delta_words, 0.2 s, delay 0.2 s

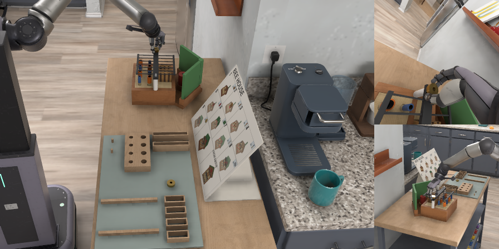R -80 921 1572, 0 100 0, 42 0 91, 24, tips 13 21 105, 20 58 105, 5 57 105, -8 33 55. Base. Camera 1897, 4 65 76, 100 -6 0

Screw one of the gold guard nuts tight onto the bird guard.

R near 1 cw 8 close 3t500501500i500496500m500497500r500500499 B500500500
